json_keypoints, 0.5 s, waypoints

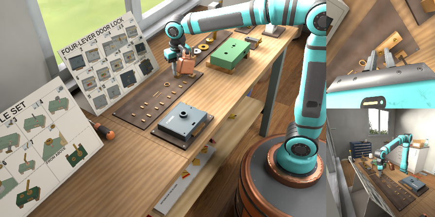R 596 248 888, 0 0 -100, -34 -94 0, 22. Camera -285 1117 1737, 57 -50 -65, -69 -72 -5
{"arm": {"points": [595.7, 247.8, 1008.1, 602.9, 267.7, 888.1, 588.6, 227.7, 888.1]}}

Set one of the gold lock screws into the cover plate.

{"arm": {"points": [595.2, 248.6, 1019.6, 598.7, 258.2, 899.6, 591.8, 238.9, 899.6]}}
